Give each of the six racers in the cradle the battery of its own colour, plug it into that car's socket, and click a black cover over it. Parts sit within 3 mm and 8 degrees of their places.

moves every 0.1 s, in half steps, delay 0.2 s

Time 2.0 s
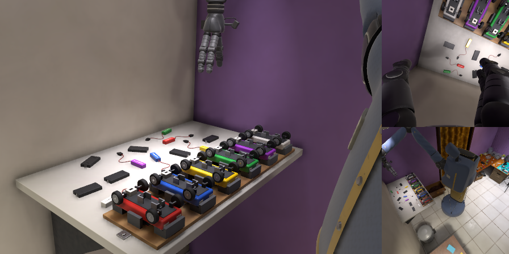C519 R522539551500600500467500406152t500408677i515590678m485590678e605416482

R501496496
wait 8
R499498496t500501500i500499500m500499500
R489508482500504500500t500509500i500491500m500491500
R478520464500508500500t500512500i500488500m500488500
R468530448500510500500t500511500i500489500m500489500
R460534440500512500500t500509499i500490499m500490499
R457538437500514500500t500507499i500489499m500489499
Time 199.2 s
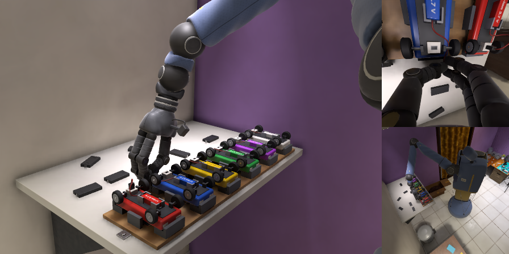C519 R475598441475594477443466425000t500494674i515505675m485503676e587451464

Rt500503498i500499499m500496498
Rt500491500i500510501m500509500
Rt500481502i500519502m500520501
Rt500480503i500520503m500521502
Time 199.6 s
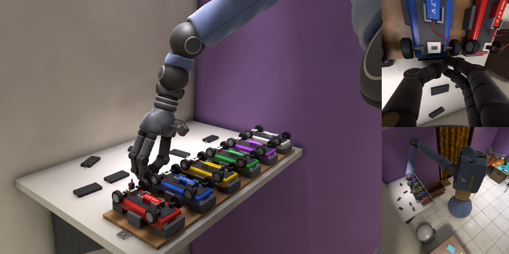C519 R475598441475594477443466425000t500491674i515509676m485506676e587451464

Rt500482503i500513502
Rt500492501
Rt500498500m500503500
Rt500502500
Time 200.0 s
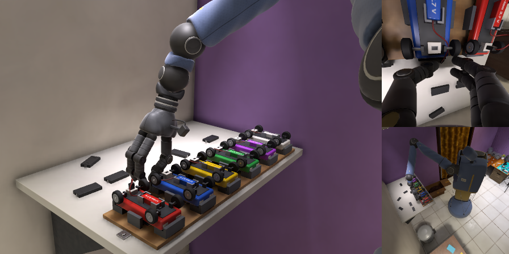C519 R475598441475594477443466425031t500471677i515525678m485524678e587451464

R500508500
R498520501t500501500
R499518502
hold
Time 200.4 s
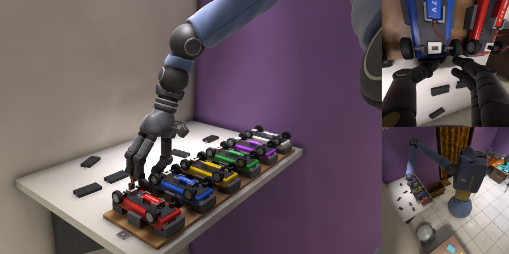C519 R475601441475594477443466425030t500473677i515525678m485526678e586453465

R503498497500500500500
R501494496
R491488501
R483478507
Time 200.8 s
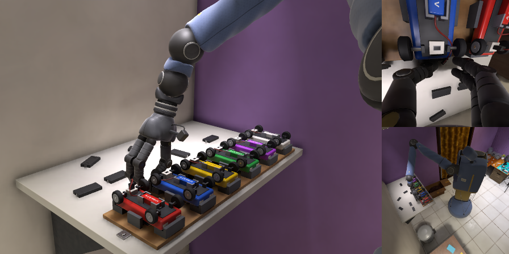C519 R475602441475594476443466425030t500473677i515525678m485526678e585454465

R484476518506500494500
R493478529513500485500
R500480535518500482500
R503482539520500481500
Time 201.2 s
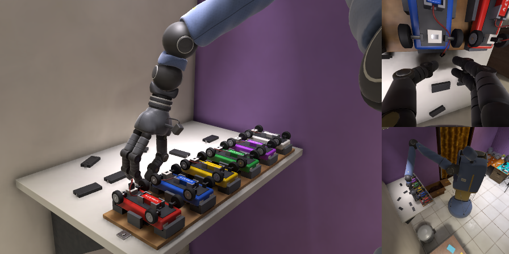C519 R472598445480596480441472424030t500473677i515525678m485526678e581453465

R502482540521500479500
R501484538519500479500
R501486532516500482500
R502488521514500488500
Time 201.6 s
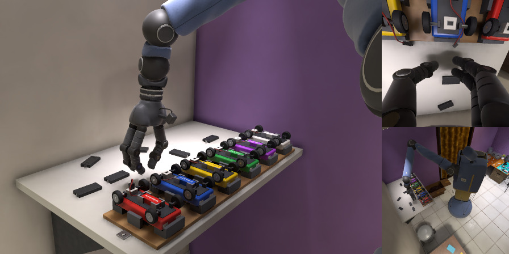C519 R473594456496600496438494421030t500473677i515525678m485526678e571450464

R503492511
hold
hold
hold
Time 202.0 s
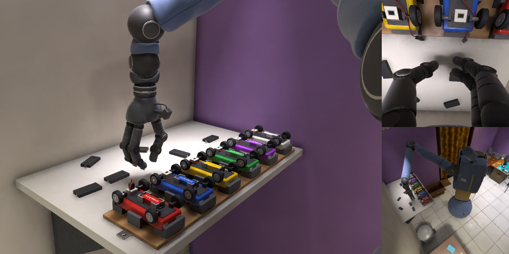C519 R473594458500600500438500421030t500473677i515525678m485526678e566448463

R490498484
R477498466
R466498452501500498500e458520506
R461498444e452520506
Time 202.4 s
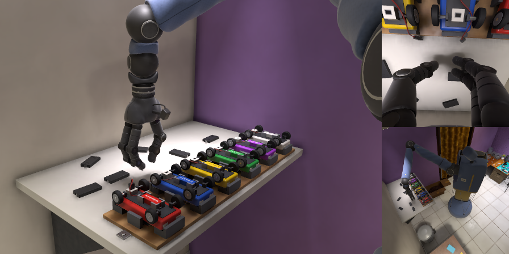C519 R470594455500600500438500421030t500473677i515525678m485526678e564450464

R457498441e452522506
R461496444
R470498453
R479496466
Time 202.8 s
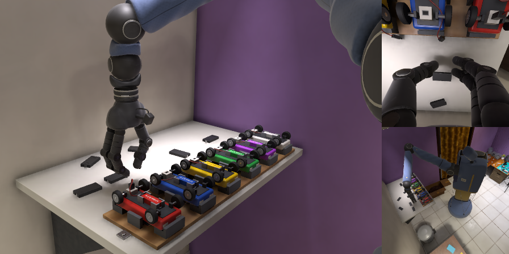C519 R461594443501600501438501421030t500473677i515525678m485526678e554453464

R491496483
R498496493
hold
hold
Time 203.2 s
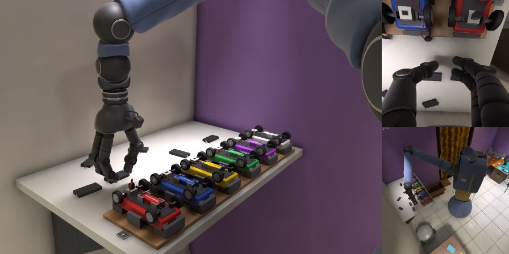C519 R459594439501600501438501421030t500473677i515525678m485526678e550454464

R516498503496500507500t500501500i500499500e530496503
R531502507490500512500t500505499i500496499m500496499e556482500
R545502511487500515500t500502500i500499500m500499500e572474497
R549502511487500517500t500507498i500494499m500494499e576470492
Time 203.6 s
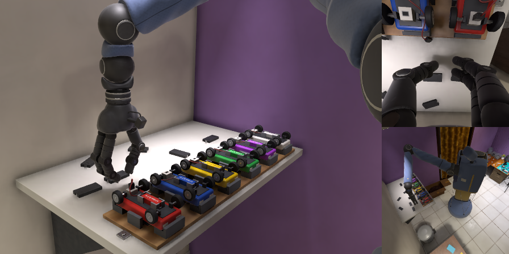C519 R462595441495600496438494421026t500475676i515523678m485524678e556452464

R549506511487500517500t500499500i500501500m500500501e576476492
R552512507487500517500i500501500e576490496
R548518502488500513500e562500502
R537520495493500508500m500501500
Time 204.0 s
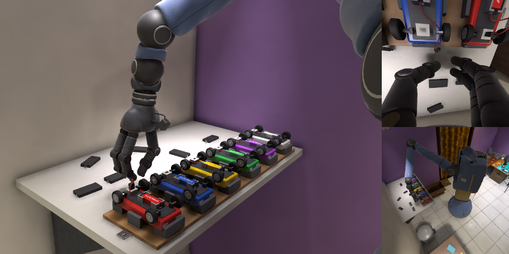C519 R471597442485598487440481422024t500476676i515522678m485523678e572446462

R521518492
R509508492
hold
R502496499
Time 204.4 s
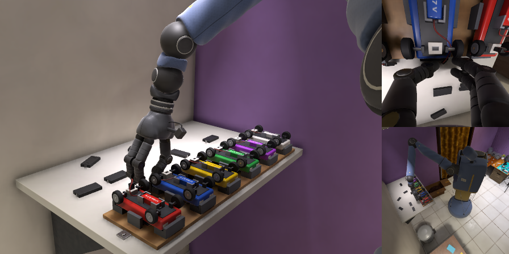C519 R476601441481597484441476423026t500475676i515523678m485524678e577446462

hold
R502498499t500504500i500496500m500494499
Rm500494500
R501498496t500504500i500496500
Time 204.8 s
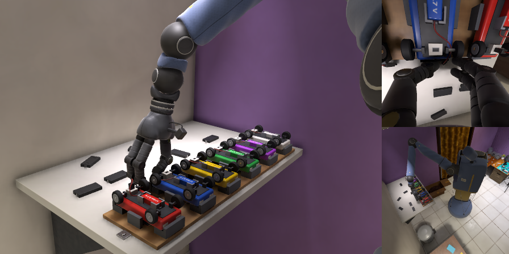C519 R476601441481597484441476423025t500476676i515523678m485523678e577446462

R501498496t500504500i500495500m500495500
R502498499498500501500t500504500m500495500
Rt500504500i500496500m500495500
R502496499497500503500t500504500i500495500m500495500
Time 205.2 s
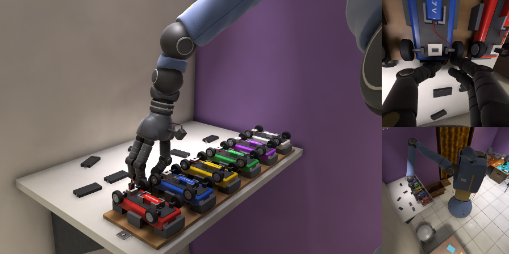C519 R476601441481597484441476423013t500481676i515518678m485516678e577447462

Rt500504500m500495500
Rt500504500i500499500m500495500
R501494498t500499500i500501500m500495500
R500490500t500505498i500494498m500496498
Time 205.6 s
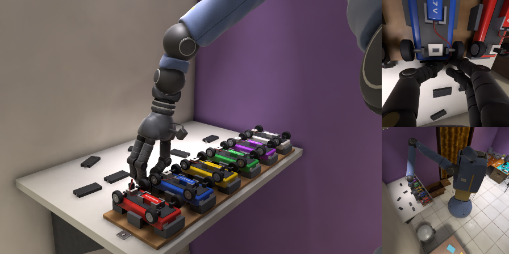C519 R476601441480596482441474424005t500485677i515515678m485511678e579447462

R500486500t500512494i500488495m500492495
R501484498t500519491i500483493m500487493
Rm500490495
Rt500514493i500483493
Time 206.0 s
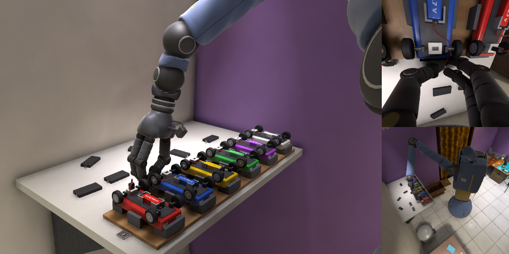C519 R476599441480596482441474424000t500489675i515514678m485503674e579446462

Rt500513494m500495498
hold
R502486501499502498500
R504464501499510496500
R510446503501520490500
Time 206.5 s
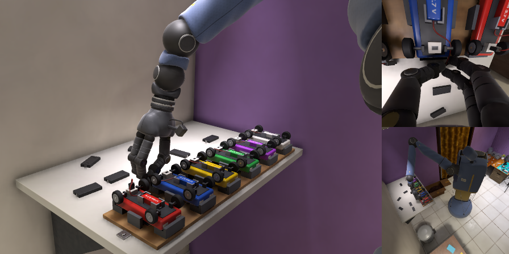C519 R476598441480596482440474424000t500489675i515514678m485501674e579445461

R518440501501532482500
R526446497502540480500
R538464491504544480500
R551480484505544483500e505474483
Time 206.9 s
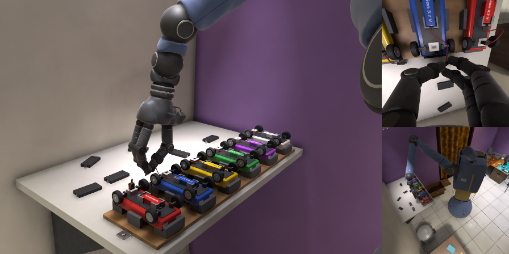C519 R479587442487598486423482439000t500489675i515514678m485501674e581438457

R559494478507544485500e508478486
R558506476505536489500e509490492
R539516481502520494500e503504503
R521518486t500515493i500484494
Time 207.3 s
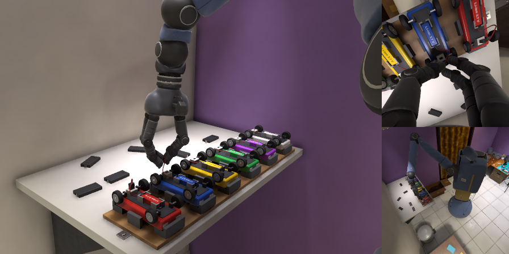C519 R489585439494600493408492463000t500489675i515514678m485501674e583433453

R508510494
R503502497500500500500
hold
hold
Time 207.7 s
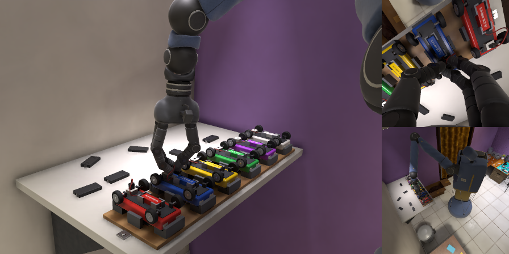C519 R493589437495600493406493468000t500490674i515514678m485501674e583434454

R501496498
R499500502
R497502503
R494500505
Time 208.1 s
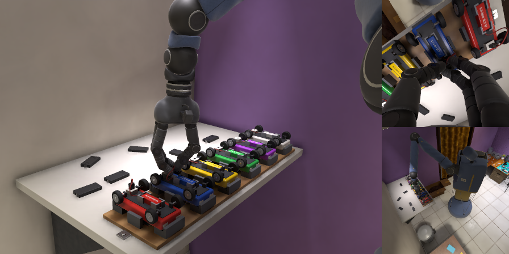C519 R493589437495600493406493468000t500490674i515515678m485501674e583434454

R492496506
R492496506
R492498506
R494498506
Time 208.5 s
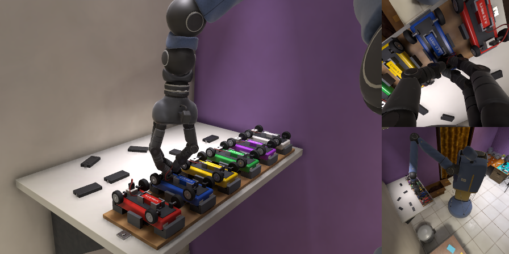C519 R491589439495600493406493468000t500490674i515515678m485501674e582435455

R497494503
R499490502
R502488501496502505500
R502486501493500508500
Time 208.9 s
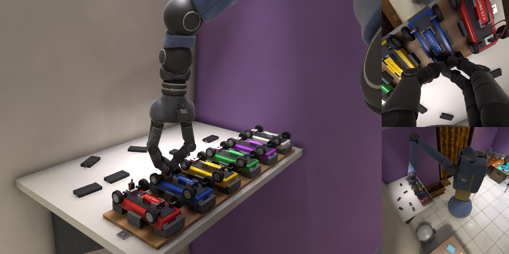C519 R490588440495600493406493468000t500490674i515513678m485501674e582435455

R504488499494500506500t500512494m500494497
Rt500510496i500493497m500495498
Rt500510495i500492497m500494498
Ri500493497m500495498
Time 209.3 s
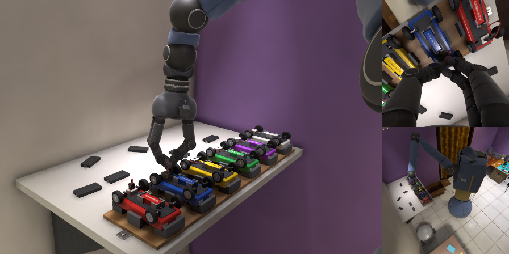C519 R490586440491599489406488468000t500492674i515507676m485502675e587435454

Rt500506497i500495498m500497499
R501492498503500497500t500503499i500498499m500500501
R499486498506500494500t500500501i500500501m500502502
R492486498508500494500
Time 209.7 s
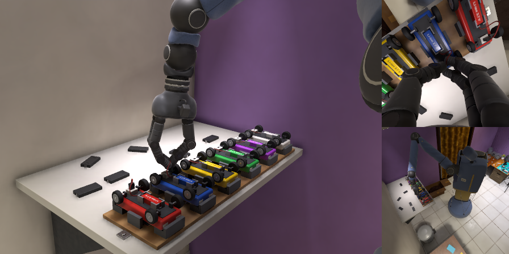C519 R490586440492599490406489468000t500492674i515507676m485503675e586434454

R483490501507500496500i500499500
R472498508505500497500t500502499i500498499m500499500
R464506514t500503499
R459512517t500502499
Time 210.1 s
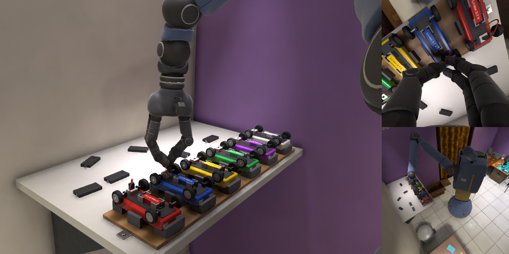C519 R486585441495600495405494468000t500491676i515508677m485504677e579434455

R460514515i500499500
R469522507e461530517
R477530501e466530517
R486534498
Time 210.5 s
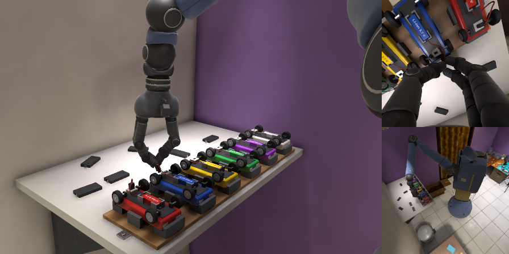C519 R478589444496600495405495468000t500491676i515508677m485504677e572439458

R495532496
R500528494
R500524494
R500514494500500500500
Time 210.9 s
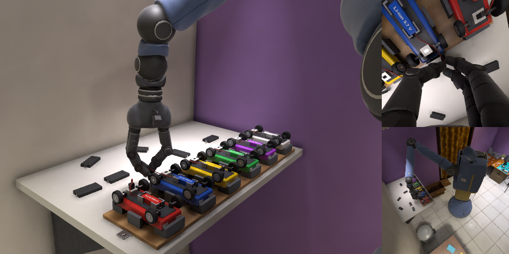C519 R476596444496600495405494468000t500491676i515508677m485504677e567445461

hold
hold
hold
Rt500500499i500501500m500501501
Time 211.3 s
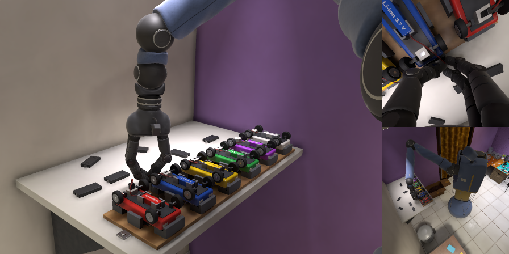C519 R475599443496600495405494468000t500491676i515508677m485504677e566447462

Rt500493500i500507500m500509501
Rt500486501i500515501m500518501
Rt500483502i500517501m500520501
Rt500488501
